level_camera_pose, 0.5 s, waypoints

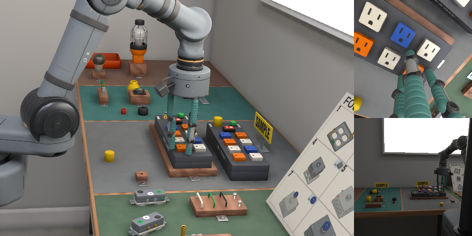R 56 539 1278, 0 100 0, 100 0 -6, 41. Base. Camera 1425, 3 34 94, 100 -7 0
R514635569500600500600500494041 B500500500

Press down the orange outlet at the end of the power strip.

R514635570500600500600500494020
